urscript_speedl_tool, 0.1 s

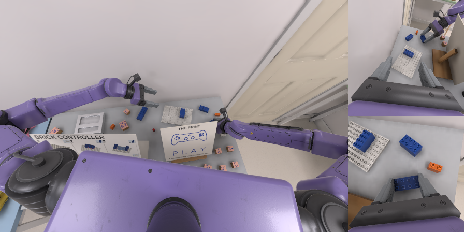R 232 702 294, -30 81 50, 86 0 52, 62. L -100 536 362, 78 61 15, 19 0 -98, 72. Base. Head 8 64. Camera 727, 0 90 44, 100 0 0

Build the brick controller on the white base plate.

speedl(in_tool([0.112, 0.002, -0.095, 0.09, -0.04, -0.09]), a=5) # right
rq_move(113) # right
speedl(in_tool([0.000, 0.000, 0.000, 0.00, 0.00, 0.00]), a=5) # left
rq_move(59) # left
set_base([0.000, 0.000, 0.00])
set_head([0.00, 0.00])
